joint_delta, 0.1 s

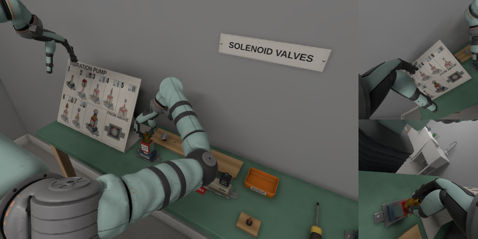R joints 70 36 -42 86 141 -116 -26, 468 -58 107, 0 -1 -100, -57 82 -1, 17, tips 12 24 104, 20 52 105, 5 53 105. L joints 149 78 -91 128 141 -109 124, 360 155 369, 0 0 -100, -98 -19 0, 81, tips 13 10 103, 18 -89 104, 3 -90 105. Torso joints 233. Base. Camera -1 -476 617, 70 41 -58, 52 -86 1

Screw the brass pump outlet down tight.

R440552532631315674691484t503523492i498491497m500491496 L501501500501501499501500 B500500500
